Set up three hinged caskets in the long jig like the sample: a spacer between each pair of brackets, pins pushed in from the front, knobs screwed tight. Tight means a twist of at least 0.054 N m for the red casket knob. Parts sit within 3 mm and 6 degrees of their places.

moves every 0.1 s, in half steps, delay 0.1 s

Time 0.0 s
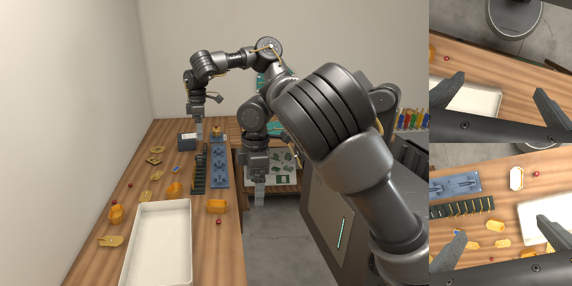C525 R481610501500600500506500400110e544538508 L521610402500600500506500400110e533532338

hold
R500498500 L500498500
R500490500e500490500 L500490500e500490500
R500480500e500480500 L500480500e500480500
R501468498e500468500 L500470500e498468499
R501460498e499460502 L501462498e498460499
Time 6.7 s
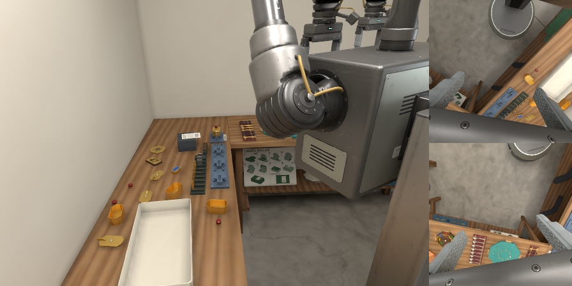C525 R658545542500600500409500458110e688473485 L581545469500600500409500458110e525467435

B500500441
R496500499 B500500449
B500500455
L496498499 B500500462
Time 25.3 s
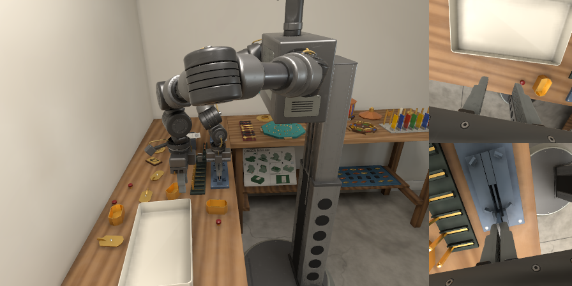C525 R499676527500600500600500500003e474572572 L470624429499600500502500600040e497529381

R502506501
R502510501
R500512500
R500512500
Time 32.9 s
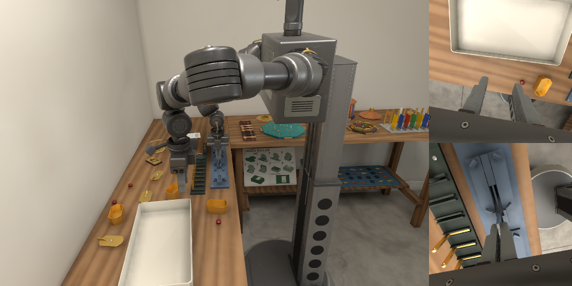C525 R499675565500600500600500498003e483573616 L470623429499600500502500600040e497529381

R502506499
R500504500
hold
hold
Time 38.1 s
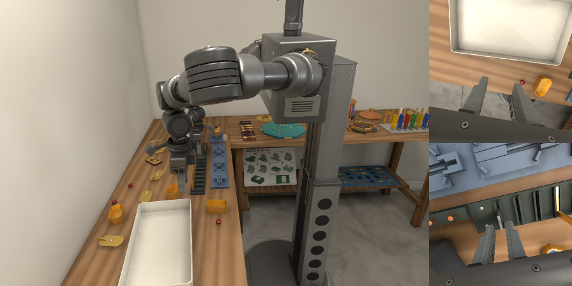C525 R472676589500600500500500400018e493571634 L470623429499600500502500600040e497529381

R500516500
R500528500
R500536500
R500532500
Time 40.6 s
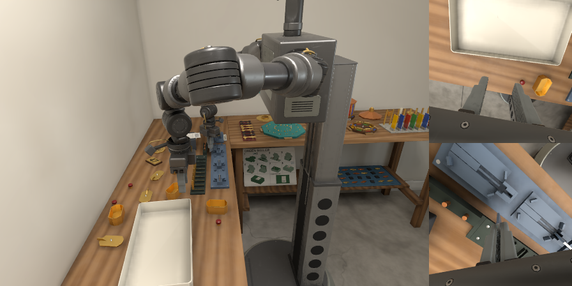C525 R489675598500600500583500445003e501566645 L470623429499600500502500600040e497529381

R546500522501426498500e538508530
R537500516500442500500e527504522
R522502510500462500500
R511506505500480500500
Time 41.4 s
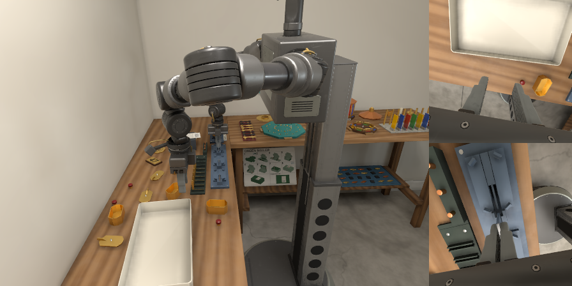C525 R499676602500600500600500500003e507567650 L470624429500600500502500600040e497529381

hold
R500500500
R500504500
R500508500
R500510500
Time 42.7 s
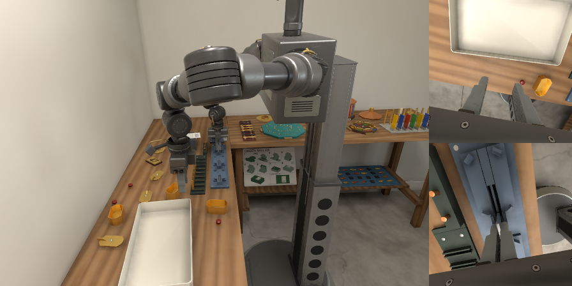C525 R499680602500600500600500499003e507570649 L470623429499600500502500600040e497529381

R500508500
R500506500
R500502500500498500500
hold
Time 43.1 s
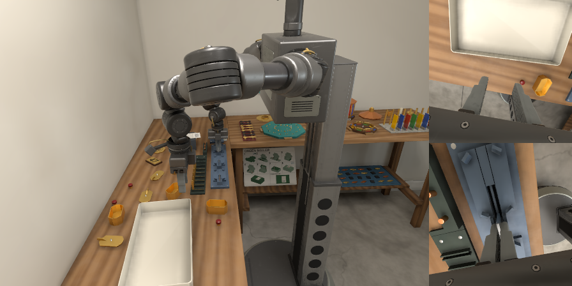C525 R499682602500600500600500499003e507571649 L470623429499600500502500600040e497529381

hold
R502500501500500500512
hold
hold
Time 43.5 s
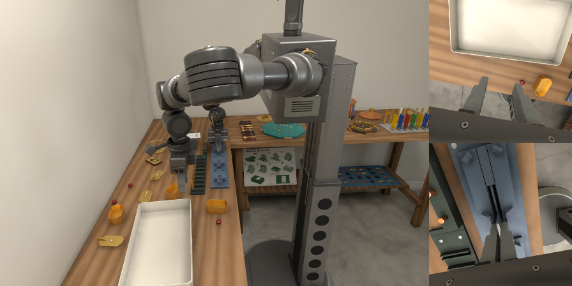C525 R499682602500600500600500500003e507571649 L470623429499600500502500600040e497529381

R500500500
R500498500
R500490500
R500476500
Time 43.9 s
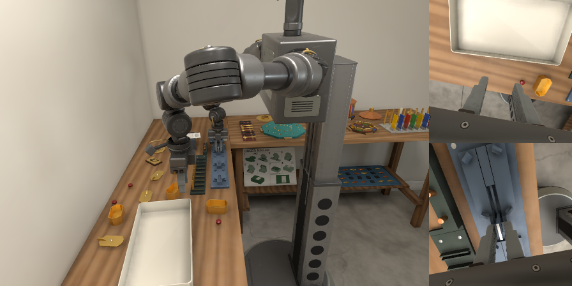C525 R499682602500600500600500500015e507571649 L470623429499600500502500600040e497529381

R497448497
R492428490
R477430467e467458485
R459450444500500500509
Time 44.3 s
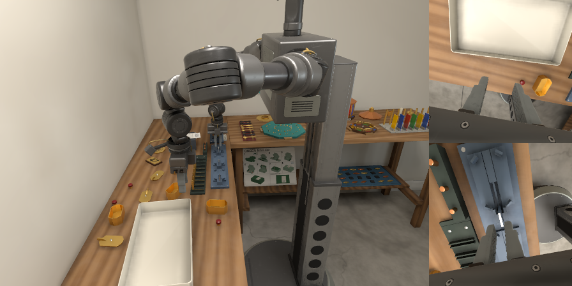C525 R498674601500600500600500500015e507567650 L470623429499600500502500600040e497529381

R434474413
R417490392
R407498379
R408500377e415504375
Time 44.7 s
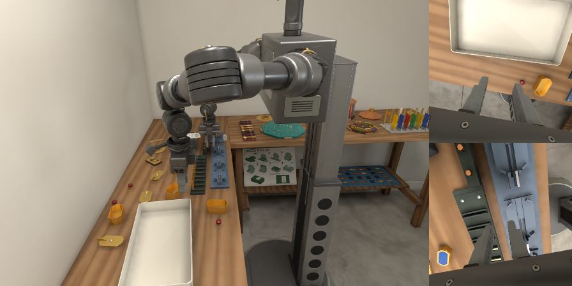C525 R486667584500600500600500500024e494564639 L470623429499600500502500600040e497529381

R416500385
R427500400
R446506428
R468514457
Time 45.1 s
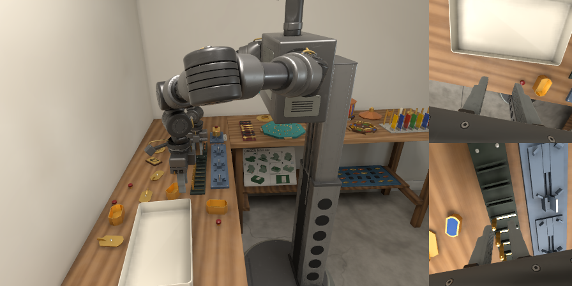C525 R470668564500600500600500500024e480565617 L470624429499600500502500600040e497529381

R486520484
R497520497
hold
R502506501
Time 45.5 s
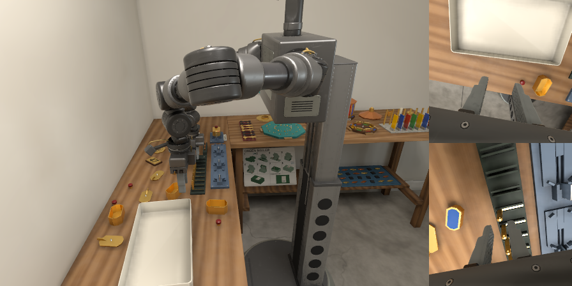C525 R467671560500600500600500500024e478567610 L470623429499600500502500600040e497529381

hold
hold
hold
hold
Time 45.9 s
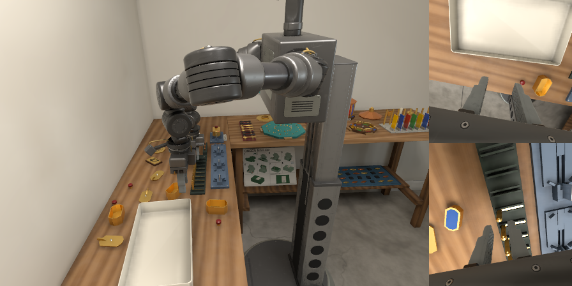C525 R467671560500600500600500500024e478568610 L470624429499600500502500600040e497529381

R499502502500502500500
R499516502
R500530500
R500536500
R500532500500500500476
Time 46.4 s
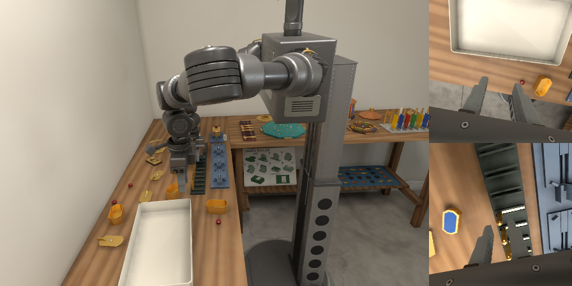C525 R467675560500600500600500499024e479570610 L470623429499600500502500600040e497529381

hold
R500508500
hold
hold
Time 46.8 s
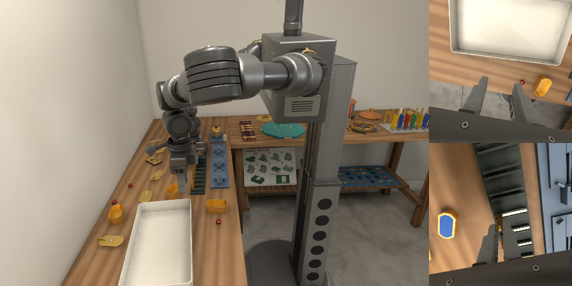C525 R467678560500600500600500499009e479573609 L470623429499600500502500600040e497529381

hold
R500498500
R500490500
R502476501
R503460503500496500500e493466511
R508450510500490500500
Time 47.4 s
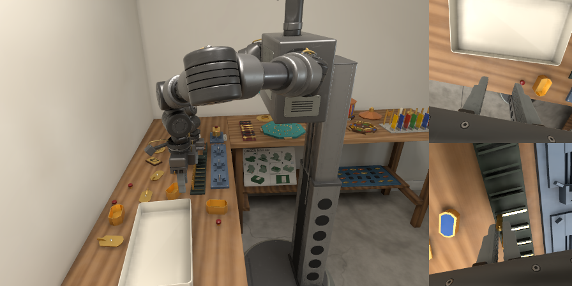C525 R467676560500600500600500499009e479572609 L470624429500600500502500600040e497529381

R519460530500472500500
R533478548500452500500
R548494570500432500500
R556500581500422500500
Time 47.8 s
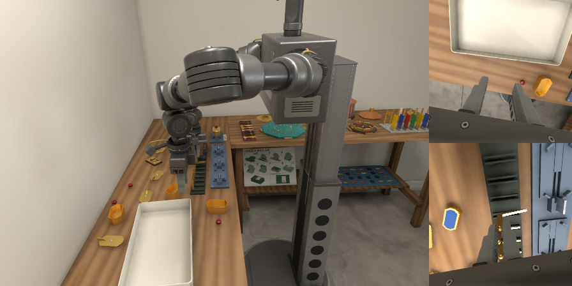C525 R471669565500600500599500516009e480565615 L470624429500600500502500600040e497529381

R561502590501414498500e536478576
R562500588501412498500e549490583
R562498588500410500500e560498586
R564500589500410500500e570500590
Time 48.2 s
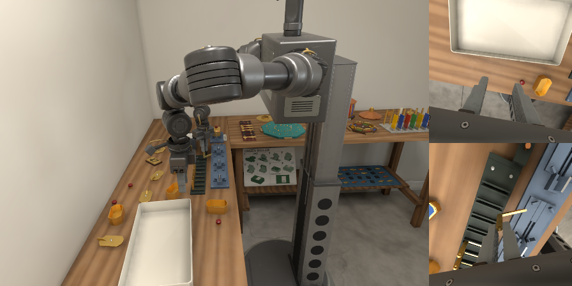C525 R480669578500600500582500558009e486562629 L470623430499600500502500600040e497529381

R561500590500412500500e580502591
R560500588500414500500e583500586
R555500576500426500500
R543500559500440500500e563496553
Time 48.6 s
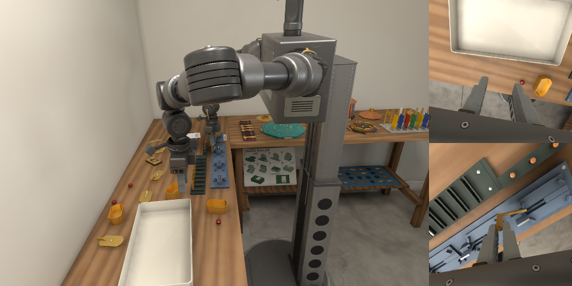C525 R491669595500600500537500593009e501562646 L470623429499600500502500600040e497529381

R527502538502460499500e545506534
R512506518500478500500e529514516
R503508505500492500500
R500508500
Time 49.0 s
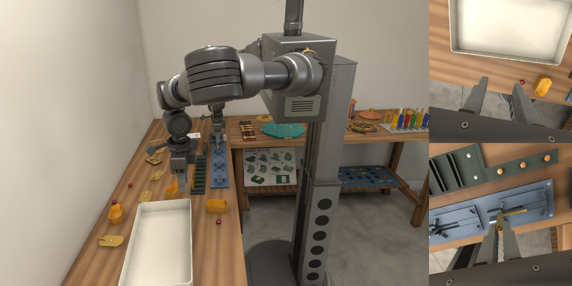C525 R499670606500600500501500600009e510563654 L470623429499600500502500600040e497529381

R500504500
R500502500
hold
hold
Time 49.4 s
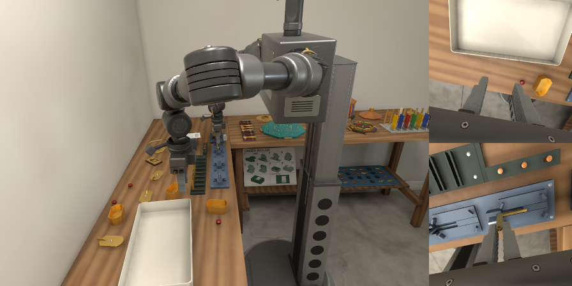C525 R499671606500600500500500600009e511564654 L470623429499600500502500600040e497529381

hold
R502502499
R504506499500502500500
R504510499
R502512499
R501512498
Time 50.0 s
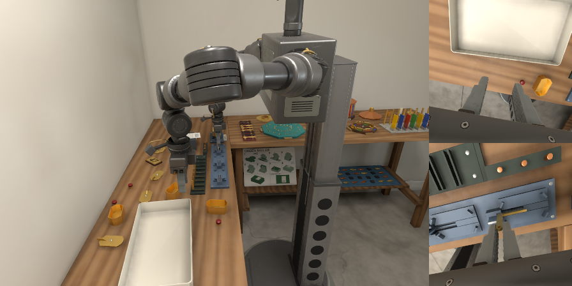C525 R499672606500600500501500600009e511565654 L470623429499600500502500600040e497529381

R499512498
R499512498
R499512498
R500512500
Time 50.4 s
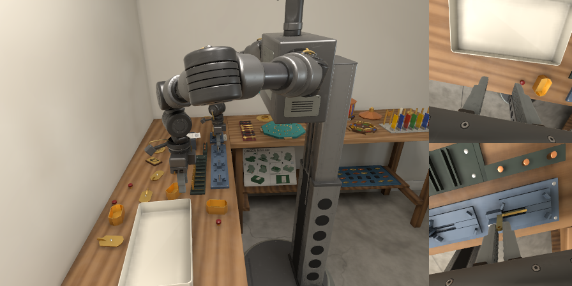C525 R499674605500600500501500600009e510566653 L470623429499600500502500600040e497529381

R500512500
R500512500
R501510498
hold
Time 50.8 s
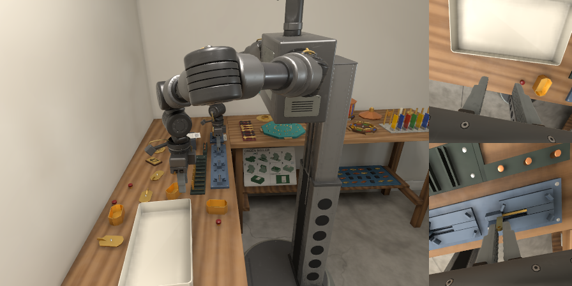C525 R499677605500600500501500600009e510568652 L470623429499600500502500600040e497529381

hold
R500500500500500500512
hold
hold
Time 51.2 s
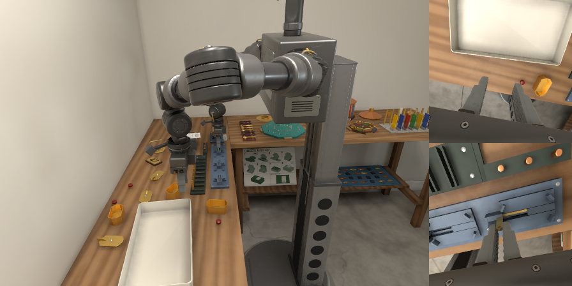C525 R499677605500600500501500600009e510568652 L470623429499600500502500600040e497529381

hold
hold
R500490500
R500476500
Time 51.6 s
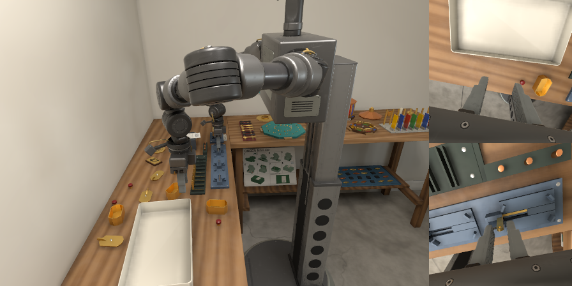C525 R499677605500600500501500600021e510568652 L470623429499600500502500600040e497529381

R499458498500502500500
R496450491500506500500
R486462474500520500500
R473480454500538500503
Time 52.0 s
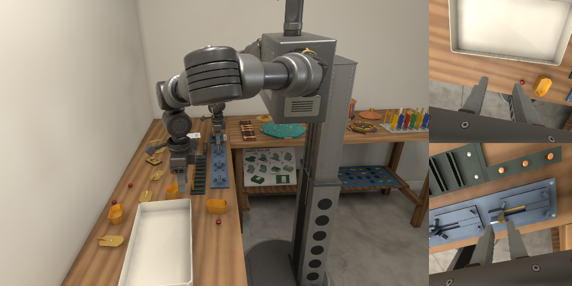C525 R499670604500600500504500600021e510565653 L470623429499600500502500600040e497529381

R457494427500560500500e431508441
R444500407500576500500e417514421
R438500395500584500500e416518408
R437500393500588500500e424520404
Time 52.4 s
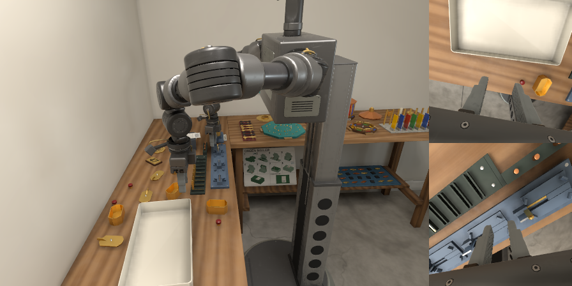C525 R490668590500600500542500591024e500565644 L470623429499600500502500600040e497529381

R439500393500590500500e431520399
R437500393500590500500
R437500393500590500500
R438500395500588500500
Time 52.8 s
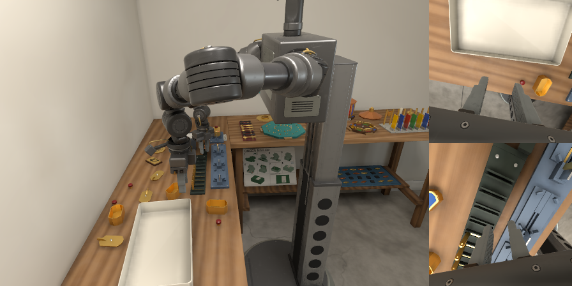C525 R479668570500600500585500553024e486569626 L470623429499600500502500600040e497529381

R446500405500580500500
R455500420500568500500
R470506449499546502500
R482510473499526502500
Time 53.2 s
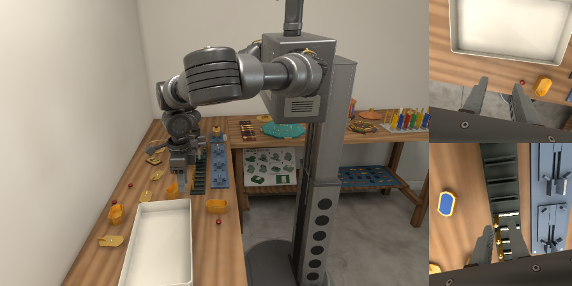C525 R470668555501600500599499511024e479573608 L470624429499600500502500600040e497529381

R494516490
R499514498
R500510500
R500504500
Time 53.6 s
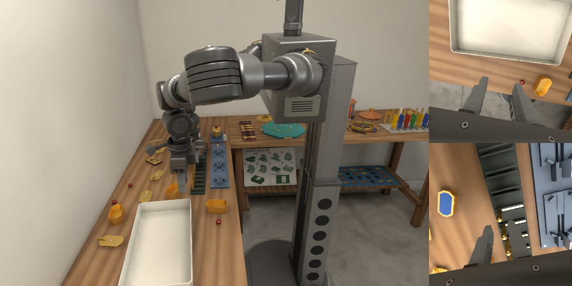C525 R467671551500600500600500499024e479575604 L470623429499600500502500600040e497529381

hold
hold
hold
R499500502
R499502502
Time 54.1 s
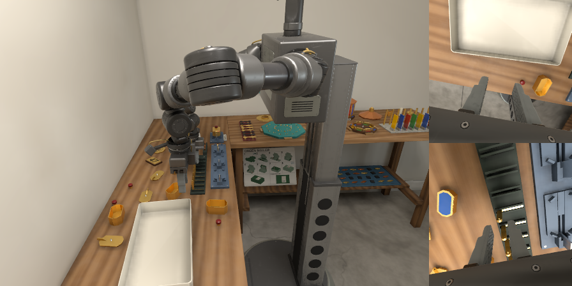C525 R467671551500600500600500500024e479576604 L470623429499600500502500600040e497529381

R499516502
R500530500500502500500
R500536500
R500530500500500500476e503512490
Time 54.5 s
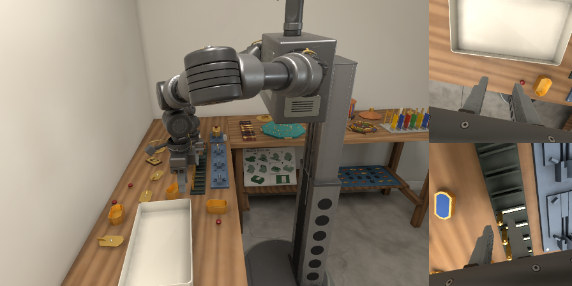C525 R467674551500600500600500499024e479577604 L470623429499600500502500600040e497529381

R500520500
R500508500
hold
R502500501
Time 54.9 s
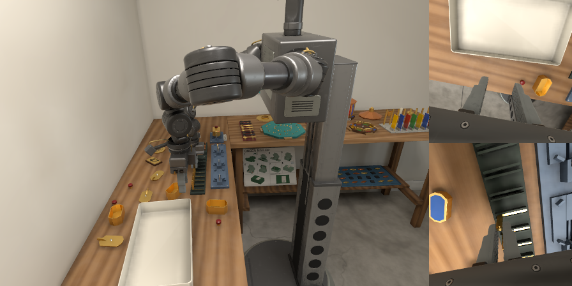C525 R467678551500600500600500499009e480579603 L470623429499600500502500600040e497529381

R500492500
R501478502
R503446505500498500500
R509420513500490500500
R521414532500472500500
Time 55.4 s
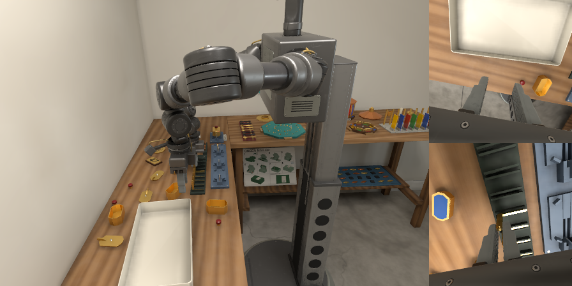C525 R467674551500600500600500500009e479577604 L470624429500600500502500600040e497529381

R537430557501452498500
R553458582501432498500
R563482599501420498500
R570498611500412500500e550478602
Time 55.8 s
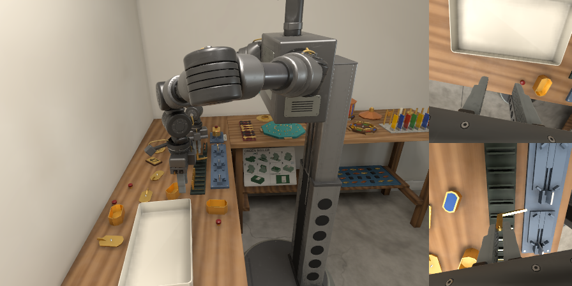C525 R473660560500600500596500527009e480567616 L470624429500600500502500600040e497529381

R570500611500410500500
R573500610500408500500
R571500607501408498500
R569500607501410498500
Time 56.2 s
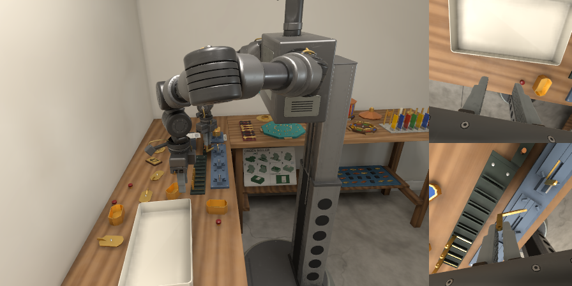C525 R486660581500600500566500575009e491564635 L470623429500600500502500600040e497529381

R566502604500414500500
R557510589500426500500
R546520570500442500500
R527538540502464501500
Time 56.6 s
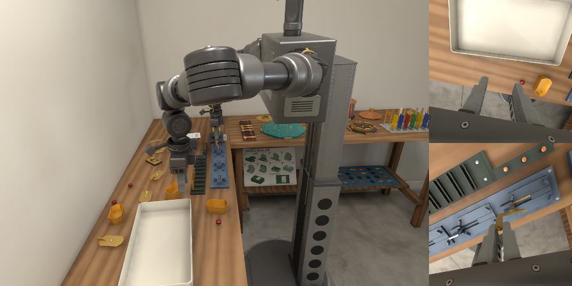C525 R499661600500600500517500599009e509562653 L470623429500600500502500600040e497529381

R513552520502482501500
R503548505e499520496
R499532502e497512495
R498514499
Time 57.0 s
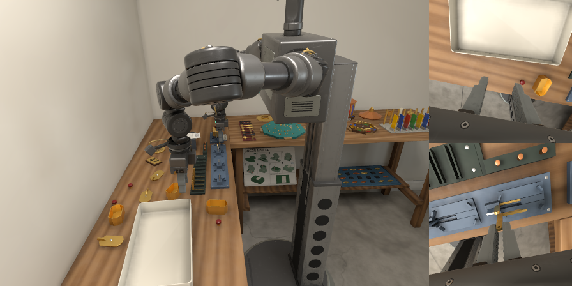C525 R502669606500600501501499600009e514565656 L470623429499600500502500600040e497529381

hold
hold
hold
hold
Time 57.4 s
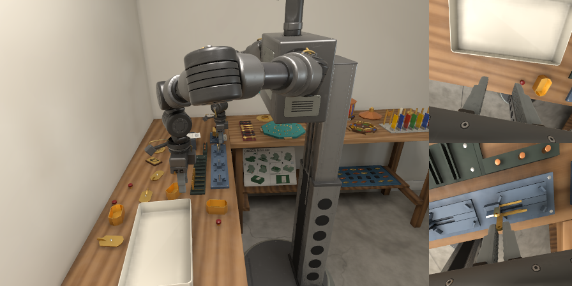C525 R502671606500600500501500600009e514566655 L470623429499600500502500600040e497529381

hold
hold
R498500499498500499500
R496504499
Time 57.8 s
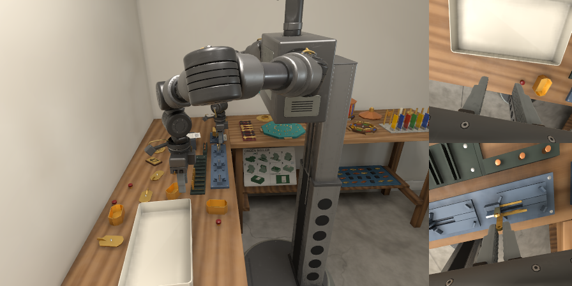C525 R502671606500600500501500600009e514566655 L470624429500600500502500600040e497529381

R496508499
R498510499
R499512498
R501512498
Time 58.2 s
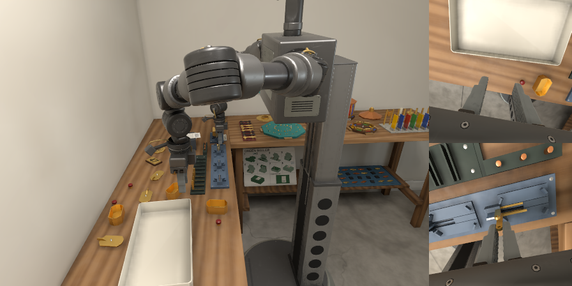C525 R501672606500600500501500600009e514567655 L470623429499600500502500600040e497529381

R502512499
R502512499
R501512498
R501512498
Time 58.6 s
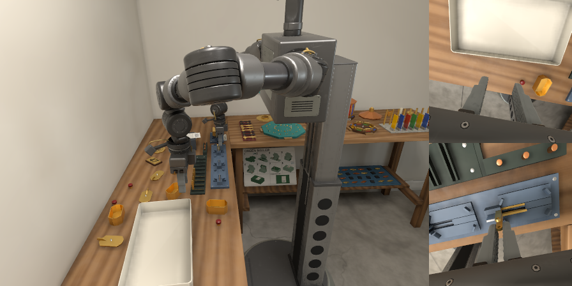C525 R501675605500600500501500600009e514568655 L470623429499600500502500600040e497529381

R500512500
R502512499
hold
hold
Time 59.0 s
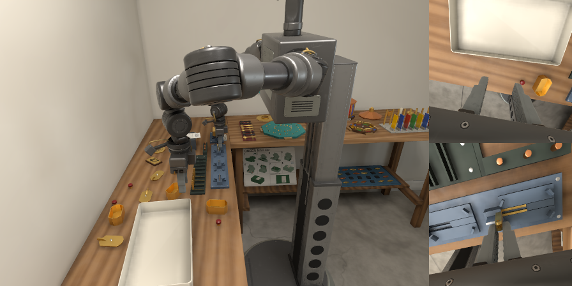C525 R501677605500600500501500600009e513570654 L470623429499600500502500600040e497529381

hold
R500500500499500498512
hold
hold
R501500498500500500500
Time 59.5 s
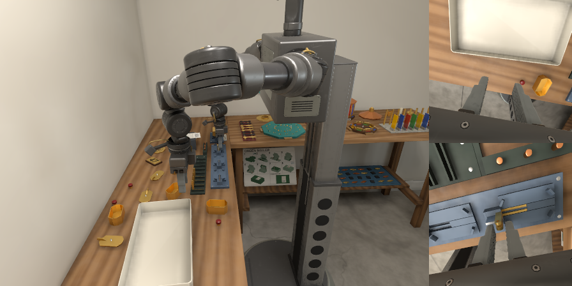C525 R502677605500600499501501600021e513570654 L470623429499600500502500600040e497529381

R500494500
R502484501
R500468500
R499452496500504500500
